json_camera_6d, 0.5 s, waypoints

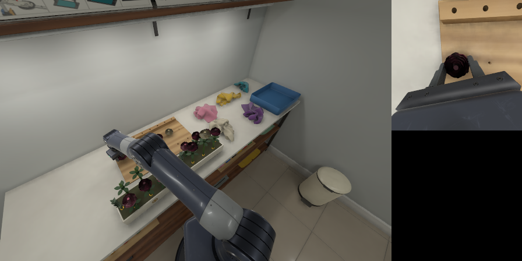R -446 154 863, -24 52 82, 59 -59 55, 53. Base. Camera 774, 0 -69 -72
{"arm": {"position": [-0.446, 0.154, 0.863], "rotation": [-0.768, -0.619, 0.166, 0.592, -0.587, 0.553], "gripper": 0.053}, "base": [0.000, 0.000, 0.000]}

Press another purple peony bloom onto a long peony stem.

{"arm": {"position": [-0.377, 0.152, 0.675], "rotation": [-0.517, -0.790, 0.328, 0.841, -0.398, 0.368], "gripper": 0.043}, "base": [0.000, 0.000, 0.000]}
